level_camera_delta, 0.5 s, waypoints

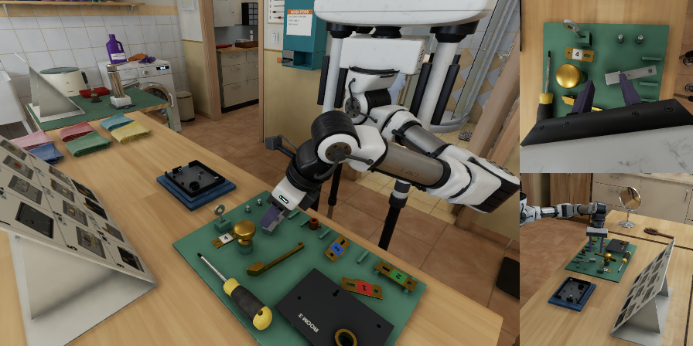R 24 363 423, -40 88 23, 50 0 87, 45. Base. Camera 435, 0 52 85, 100 1 0

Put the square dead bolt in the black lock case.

R500506504500500500500 B500500500
